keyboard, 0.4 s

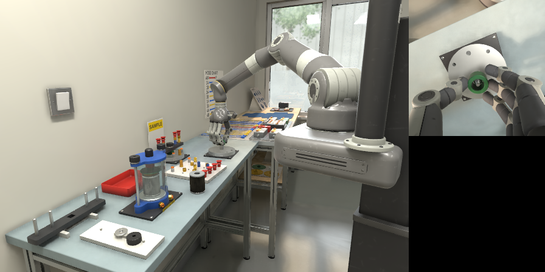R 84 330 1343, 1 100 -2, -73 0 -68, 34, tips 0 -28 176, 30 24 178, 0 30 178, -30 24 178. Base. Camera 1257, -1 22 98, 100 3 0

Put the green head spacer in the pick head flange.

> f25 x15 thumb 0 -1 0 middle 0 1 1
